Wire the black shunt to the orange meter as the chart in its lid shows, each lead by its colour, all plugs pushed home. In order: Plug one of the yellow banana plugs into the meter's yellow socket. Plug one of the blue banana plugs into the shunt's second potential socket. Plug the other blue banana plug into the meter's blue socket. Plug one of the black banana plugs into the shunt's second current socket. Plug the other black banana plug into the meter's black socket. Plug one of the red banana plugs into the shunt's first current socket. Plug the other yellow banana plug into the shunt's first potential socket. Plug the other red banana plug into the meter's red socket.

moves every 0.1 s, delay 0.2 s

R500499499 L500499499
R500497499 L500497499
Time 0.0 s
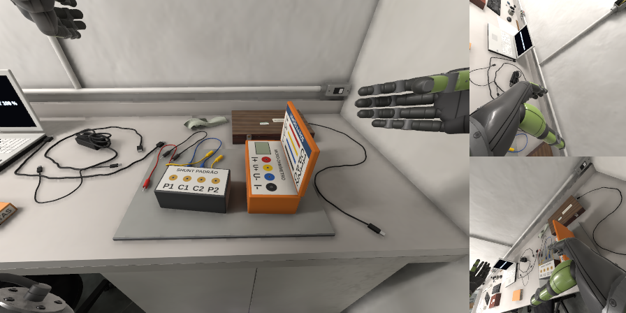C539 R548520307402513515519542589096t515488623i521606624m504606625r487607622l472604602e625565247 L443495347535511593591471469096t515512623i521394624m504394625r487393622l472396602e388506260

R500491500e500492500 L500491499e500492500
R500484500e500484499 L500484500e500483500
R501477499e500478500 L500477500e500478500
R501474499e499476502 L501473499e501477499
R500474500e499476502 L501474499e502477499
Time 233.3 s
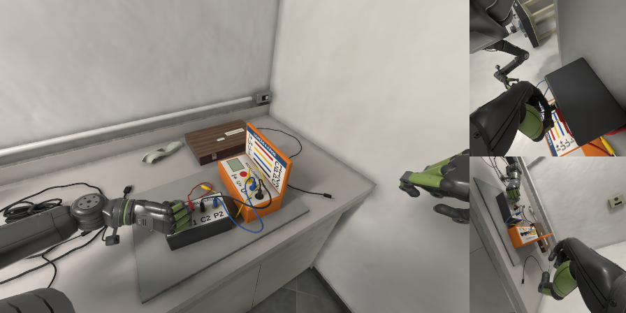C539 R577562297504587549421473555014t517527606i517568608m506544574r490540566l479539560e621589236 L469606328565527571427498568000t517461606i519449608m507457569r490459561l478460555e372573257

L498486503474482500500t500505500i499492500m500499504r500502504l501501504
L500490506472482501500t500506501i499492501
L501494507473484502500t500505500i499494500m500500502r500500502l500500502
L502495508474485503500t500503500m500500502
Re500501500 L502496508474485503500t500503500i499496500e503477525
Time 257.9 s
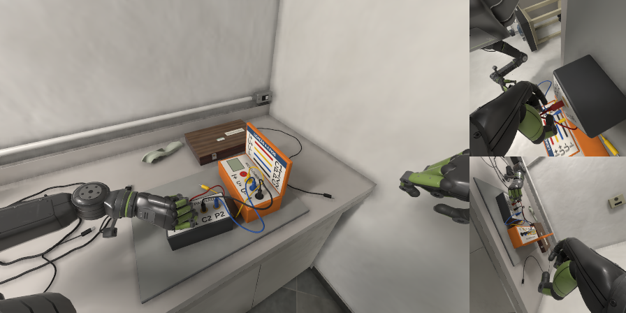C539 R577562297504587549421473555014t517527606i517568608m506544574r490540566l479539560e621589236 L470604328565534568429495570011t518472606i518434607m506457574r490460566l478460558e372566263

L485469498490490500500
L487465510483483500500
L491469518479479499500
L494478523478477498500
L497487526478477497500
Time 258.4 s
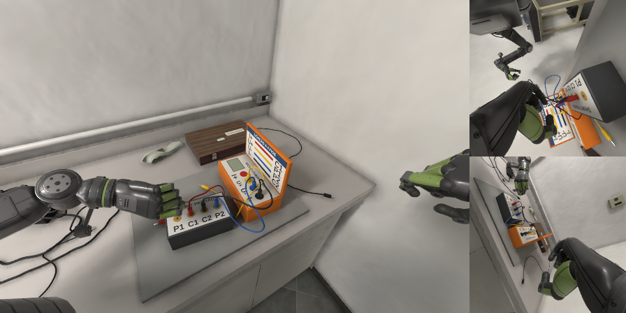C539 R577562298504587549421473555014t517527606i517568608m506544574r490540566l479539560e621589236 L463591328554546570419504559011t518472606i518434607m506457574r490460566l479461559e371565253

L500494527478477497500
L502500528478477496500
L504505529478478496500
L505508529477478496500
L504510530478477496500
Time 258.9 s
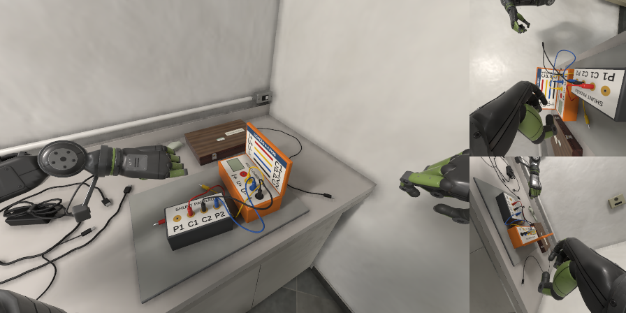C539 R577562297504587549421473555014t517527606i517568608m506544574r490540566l479539560e621589236 L460586342527574562404524514011t518472606i518434607m506457574r490460566l479461559e371556265

L505512529478477496500
L506515527478477496500
L507520524479476496500
L508524521479476496500
L510528518480476496500
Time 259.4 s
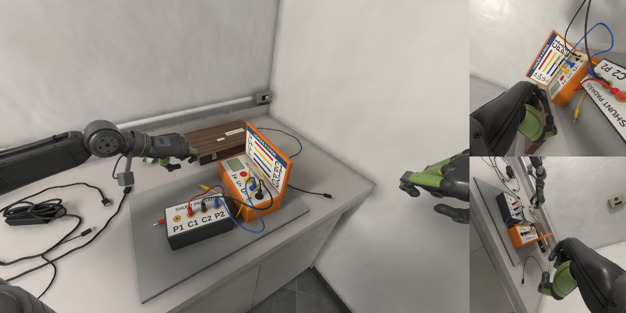C539 R577562297504587549421473555014t517527606i517568608m506544574r490540566l479539560e621589236 L463594357513593534411526463011t518472606i518434607m506457574r490460566l479461559e378556284

L512533515480476497500e519505529
L512536512481477497500e520505527
L511536511484478497500e520507524
L509535506488484498500
L506529501494492499500
